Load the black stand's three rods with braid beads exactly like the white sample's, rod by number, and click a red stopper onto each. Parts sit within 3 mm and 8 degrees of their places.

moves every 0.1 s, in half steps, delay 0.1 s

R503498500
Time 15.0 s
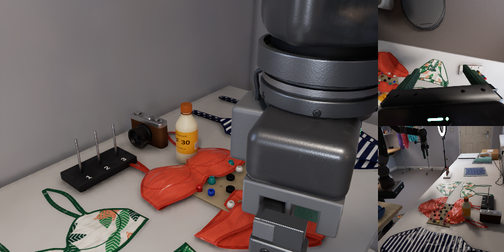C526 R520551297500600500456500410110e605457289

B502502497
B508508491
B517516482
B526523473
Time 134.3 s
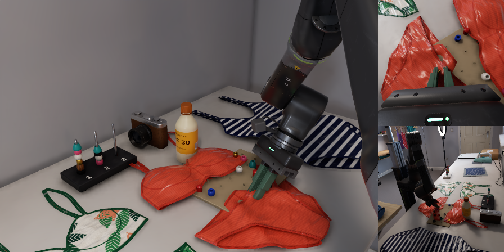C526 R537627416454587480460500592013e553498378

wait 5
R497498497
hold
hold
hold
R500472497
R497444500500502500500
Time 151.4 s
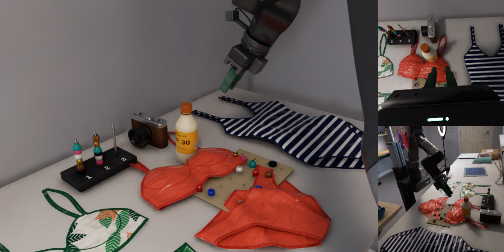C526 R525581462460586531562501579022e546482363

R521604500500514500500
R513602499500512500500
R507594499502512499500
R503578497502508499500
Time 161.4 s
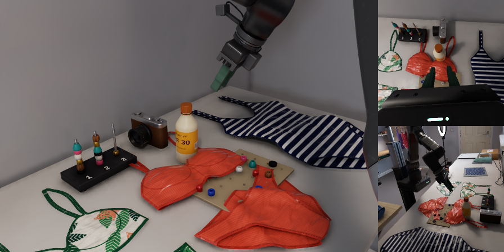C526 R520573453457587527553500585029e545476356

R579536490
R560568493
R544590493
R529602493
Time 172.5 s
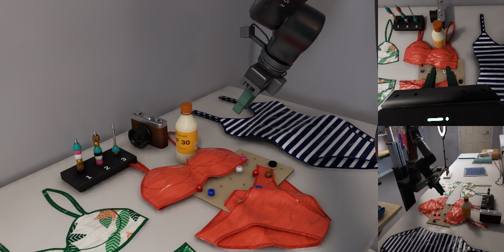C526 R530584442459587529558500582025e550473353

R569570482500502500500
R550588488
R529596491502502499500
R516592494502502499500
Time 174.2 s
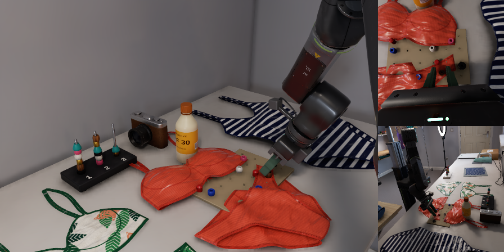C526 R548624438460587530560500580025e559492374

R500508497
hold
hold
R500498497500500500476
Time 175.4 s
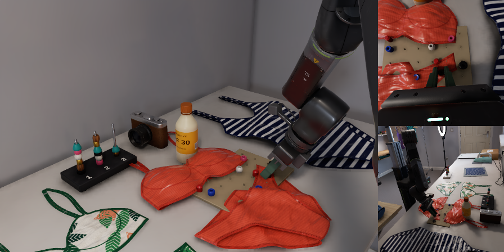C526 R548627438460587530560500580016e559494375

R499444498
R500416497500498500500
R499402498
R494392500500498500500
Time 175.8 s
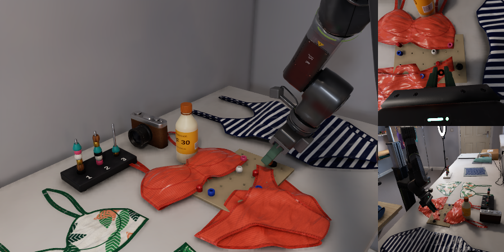C526 R548617438460587530560500580016e559488370

R487396501
R464408505500498500500
R438422512
R415446516500498500500
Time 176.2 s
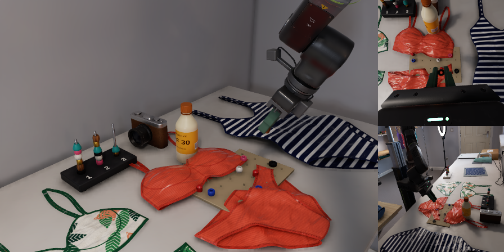C526 R544595439459587529559500581016e556477358

R404466518500498500500
R397480519500496500500
R397484519
R397486519
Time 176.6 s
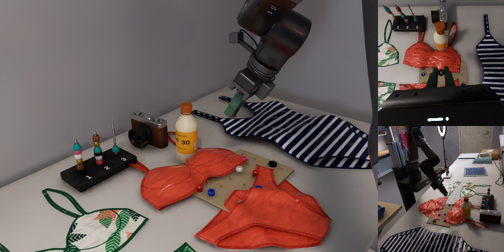C526 R525587443459587528557500582016e547475355

R397486519501498502500
R397486519
R397486519501498502500
R398486517502496499500
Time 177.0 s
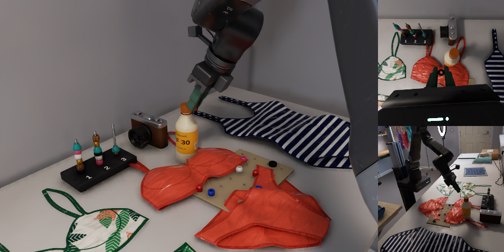C526 R502584448459587527556501583016e536478356

R398486517
R397486519501498502500
R397486519
R398494520501498502500
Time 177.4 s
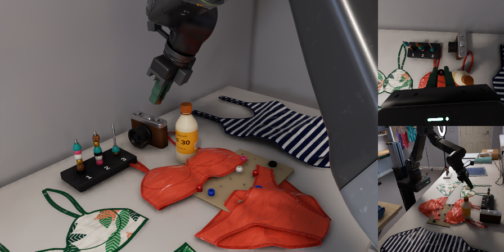C526 R480582452459587527554500584016e525484358

R401508518
R415530516500498500500
R431548512
R454556508
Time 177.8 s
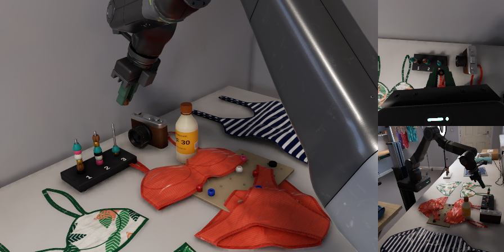C526 R457585457458587526553500585016e514493362

R474552504
R489536499
R494522500
R499510498
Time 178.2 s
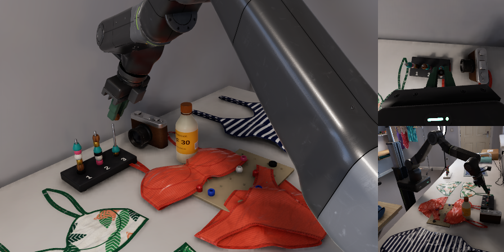C526 R452595458458587526553500585016e509501366

hold
hold
hold
hold
R490500504
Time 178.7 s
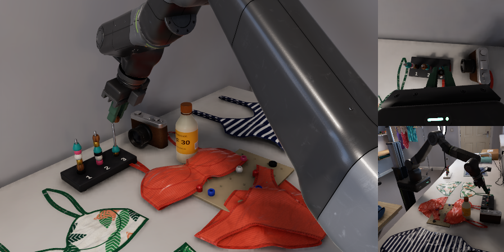C526 R452596458458587526553500585016e508502366

R480502510
R483506507
R494508502
R500508500501498502500
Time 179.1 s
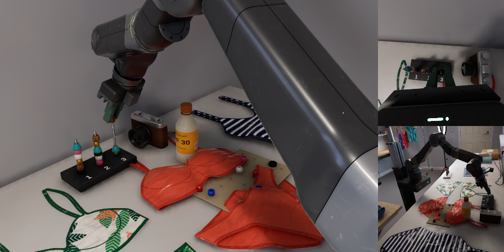C526 R449598460458587526553500585016e507505367

R502512499
R502516499
R502520499
R502528499
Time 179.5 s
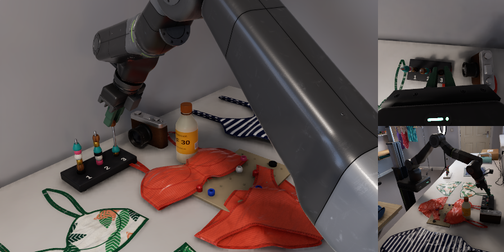C526 R449601460457587526552500585016e506506368

R500536497
R500544497
R500546497
R502538499
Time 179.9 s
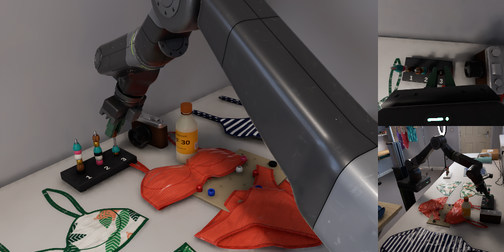C526 R449609460457587526552500585016e505510370

R502526499
R502516499
R500506497500502500510
R500500497
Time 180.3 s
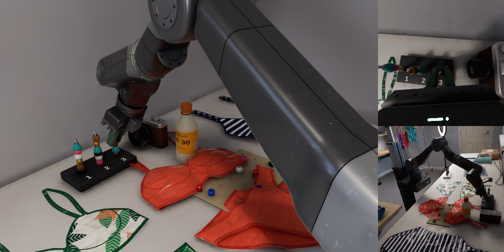C526 R449615460457587526552500585016e504514371

hold
hold
hold
hold
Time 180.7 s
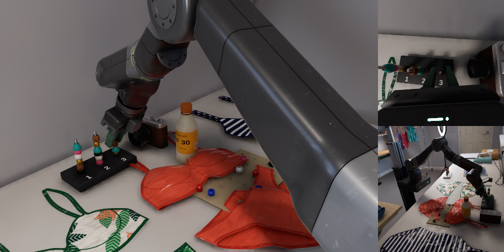C526 R449615460458587526553500585026e504514371

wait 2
R502472499
R500442500
R502412499
R503402497
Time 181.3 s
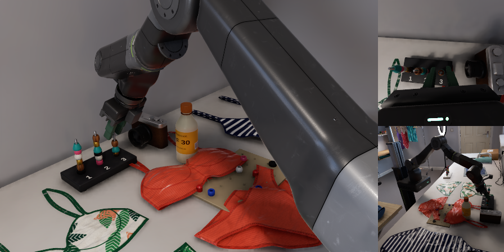C526 R449607460458587526553500585026e505511370

R517404498
R538420498
R570442497
R591460497
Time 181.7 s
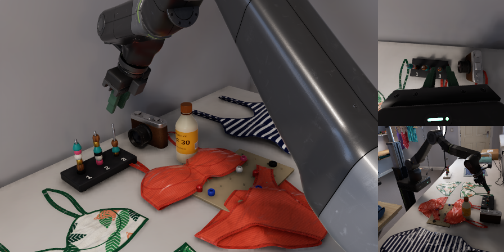C526 R454589460458587526553500585026e510500366

R604470497
R605472496
R605474496
R604474497
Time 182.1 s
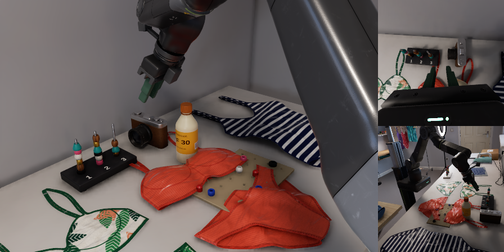C526 R476582459457586527553500585026e522490363

R605474498
R605474496
R605474496
R605474496
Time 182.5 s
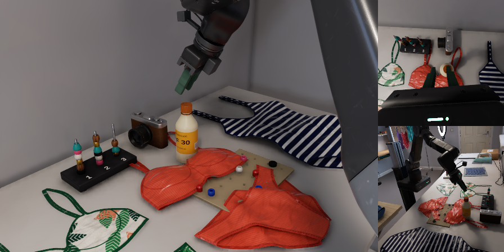C526 R499577459457587526553500585026e534483361

R604476497
R601482497
R591508495
R578536495
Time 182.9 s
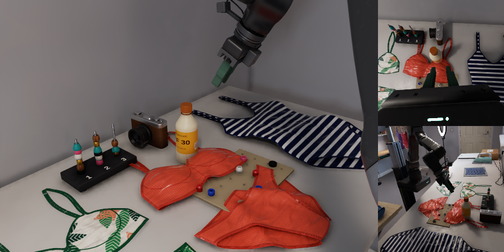C526 R521573459457587526553500585026e545479360

R558568497
R543590497
R529600496
R519602497
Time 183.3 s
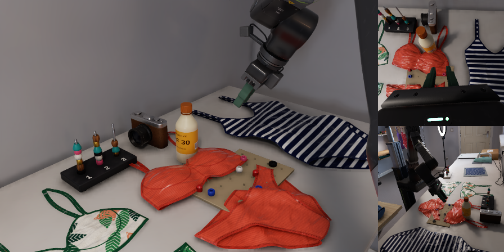C526 R532587458457587526553501585026e551483365

R510600496
R507592496
R503576497
R503560497
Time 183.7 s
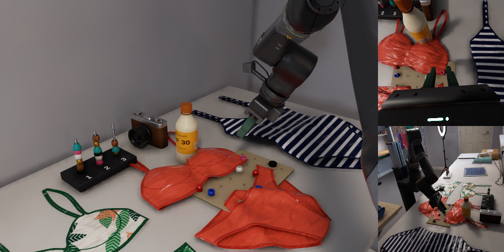C526 R535608458458587526553500585026e552493375

R500540497
R500524497
hold
R499500498
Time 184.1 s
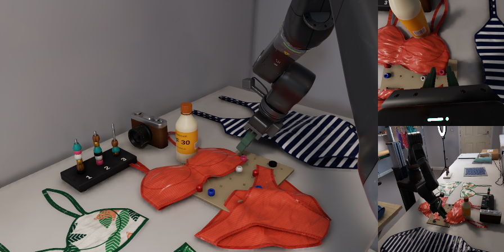C526 R535619458458587526553500585026e552499379

hold
hold
R499518498
R500534500
R500536500
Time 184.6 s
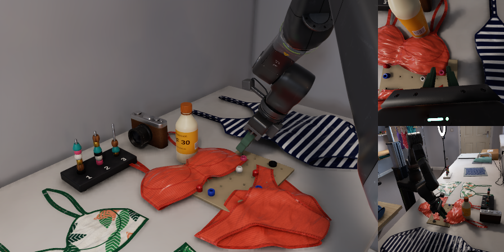C526 R535620458458587526553500585026e552500380

R500524497
R499516496
R500510497
hold
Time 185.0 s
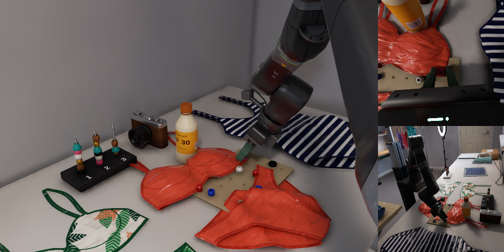C526 R535626459458587526553500585026e551504382

hold
R500498497500500500475
hold
hold
hold
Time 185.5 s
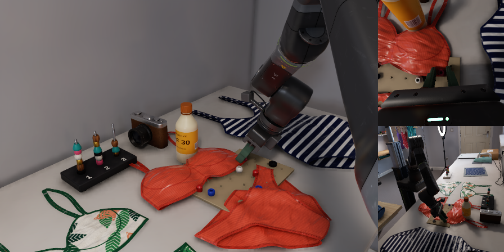C526 R535627459458587526553500585022e551505383

hold
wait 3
R499468498
R499436498
R500408497
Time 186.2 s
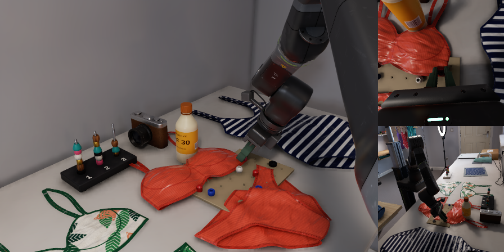C526 R535625459458587526553501585016e552503382

R500396497
R499386498
R497386497
R493388498
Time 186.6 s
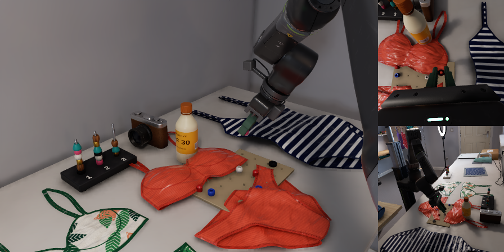C526 R535604459458587526553500585016e552491373

R480392499
R451412498
R421436498
R400466498
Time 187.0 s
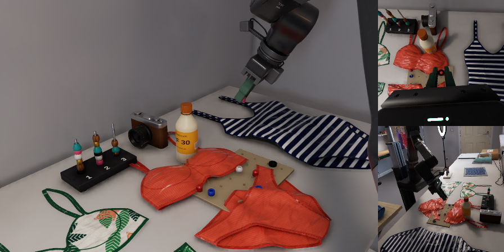C526 R530582458458587526553500585016e550482363

R391486497
R388498497
R388500497
R387500495
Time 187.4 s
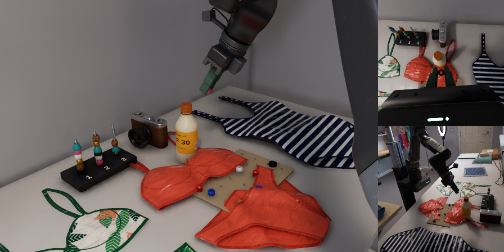C526 R511578459458587526553500585016e539482361

R387500495
R387500495
R388502497
R390506498
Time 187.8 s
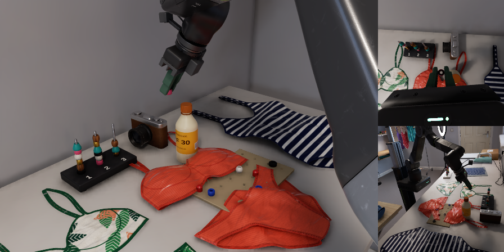C526 R483578458458587526553500585016e527486361

R394514497
R407536497
R422556496
R448562498
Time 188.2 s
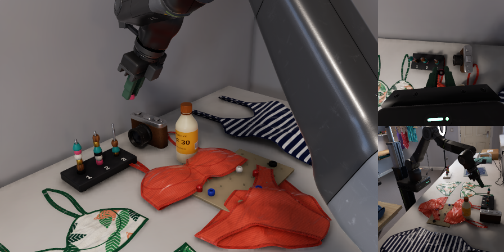C526 R460583458458587526553500585016e515493363

R469556498
R485540498
R492524497
R497512497
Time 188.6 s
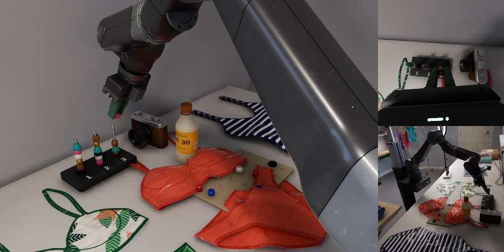C526 R452595458458587526553500585016e509501366

hold
R502498499
hold
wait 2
R490500504
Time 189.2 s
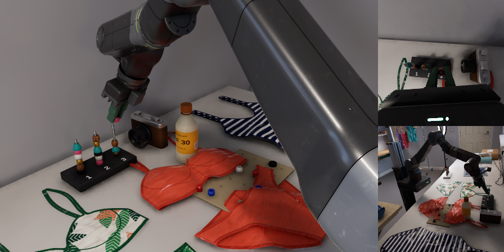C526 R452596458458587526553500585016e508502366

R481504509
R484508509
R493508504
R500508500
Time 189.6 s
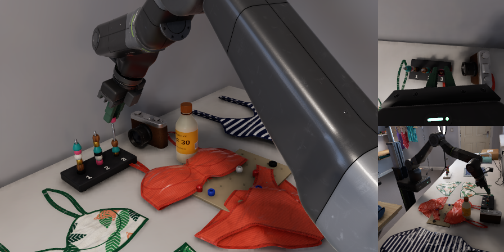C526 R449598460458587526553500585016e507505367

R502512499
R502516499
R500522497
R500532497
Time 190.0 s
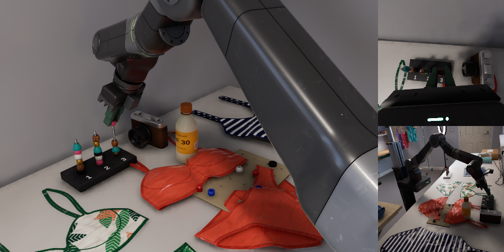C526 R449600460458587526553500585016e506506368

R502540499
R502536499
R502530499
R500516497
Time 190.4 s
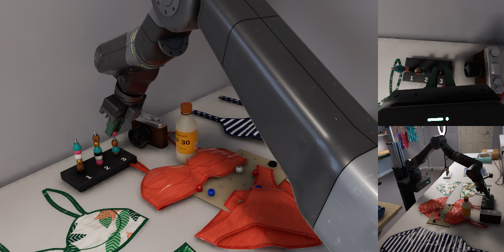C526 R449608460458587526553500585016e505510370

R502508499500500500510
R500502497500498500509
hold
hold
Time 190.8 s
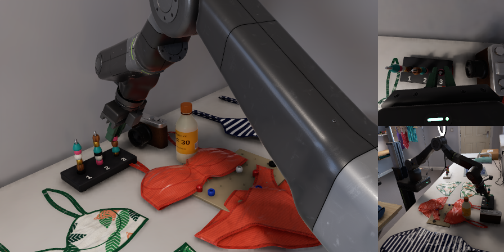C526 R449611460458587526553500585017e505512371

R502498499
hold
hold
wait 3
R500470497
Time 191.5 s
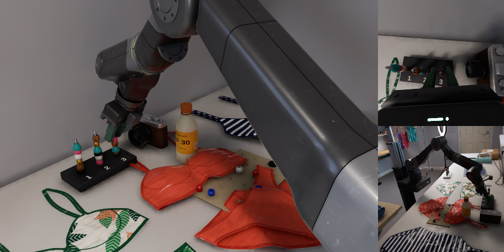C526 R449611460457587526552500585025e505512371

R502440499
R503412497
R510406496
R536414492
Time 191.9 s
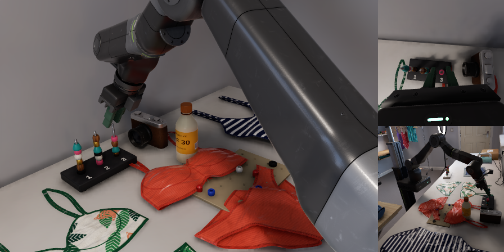C526 R449598460457587526552500585025e506506368

R566434487
R589454483
R602466480
R605472477
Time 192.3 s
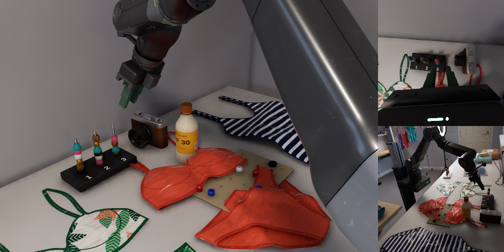C526 R464585457457587526552500585025e515494363

R605472477
R605474477
R606474479
R606474479
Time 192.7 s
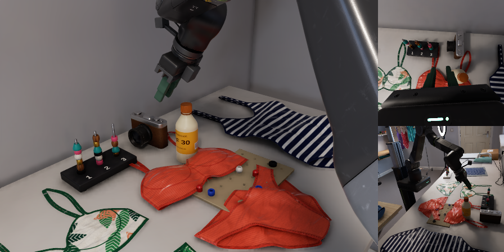C526 R487579453457587526552500585025e528483359

R605472477
R603472478
R603478478
R595500481
